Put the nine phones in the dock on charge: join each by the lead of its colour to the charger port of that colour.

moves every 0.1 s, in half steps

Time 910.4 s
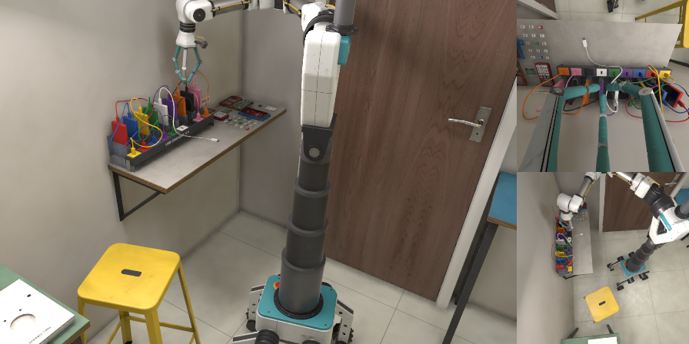C531 R434658686491599505417496445013t500488700i511507700m489507700e527575702

R630530507496432488500t500505500i495497500m504497500e605522534
R626540509496430488500t500505500i495497500m504497500
R616556511496430488500t500505500i495497500m505498500
R598576514498432490500t500505500i495497500m505498500
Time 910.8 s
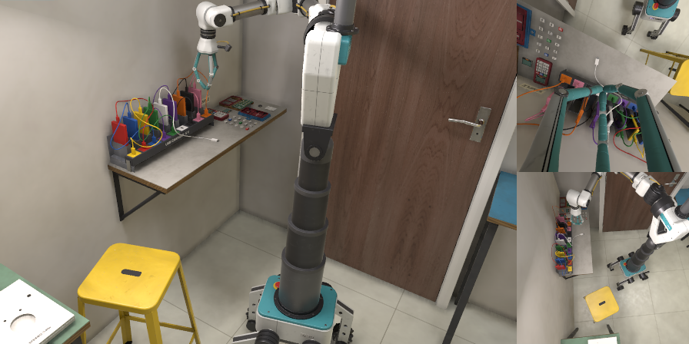C531 R454666687496600501445499416001t500493700i506503700m494504700e544579707

R564596517498446492500t500505500m505498500
R532614521498460494500t500505498i493496497m506496497
R497622522500478496500t500506498i492495497m507496497e470528497
R475624521e446528491
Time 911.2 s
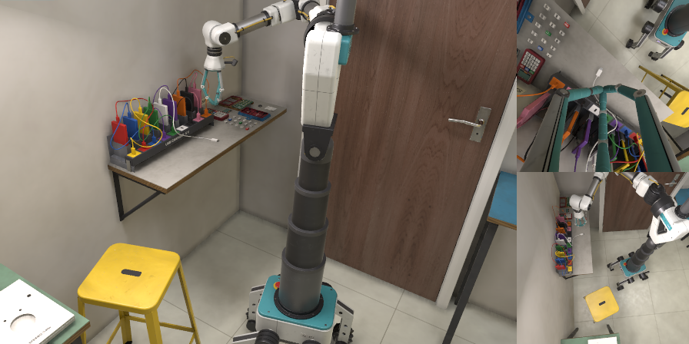C531 R459685691500600500465500406000t500495700i505503700m495503700e547584708

R467624521t500503499i496497498m504498498e440528489
R468624519t500497499i502501498m498501499
R474620515t500493500i506503499m494503500
R478612511t500493500
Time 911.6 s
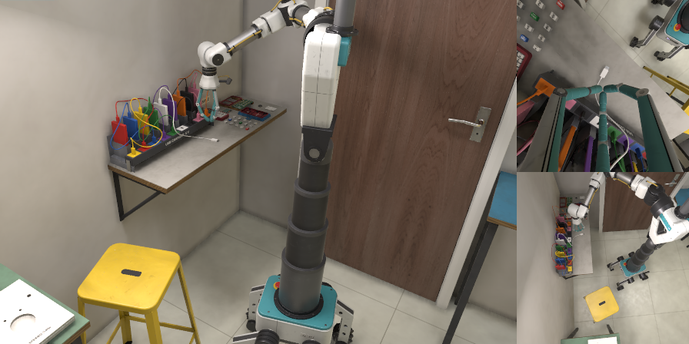C531 R454707694501600500466500406007t500490699i508505699m491505699e536590705

R484594506
R490570504
R494540502
R500518500
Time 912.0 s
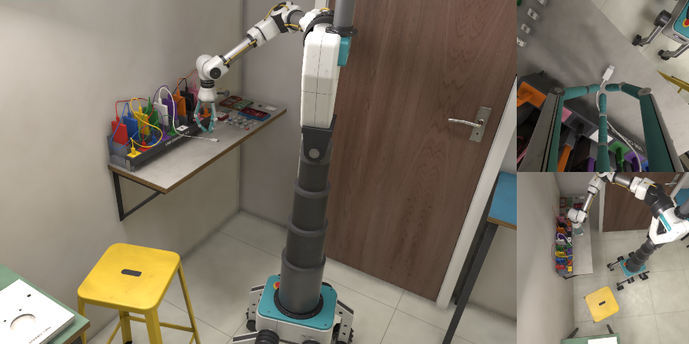C531 R452718696500600500465500406013t500487700i511506699m489506700e530595703

hold
hold
hold
R500514496500492500500
R498532496500486500500e478512489
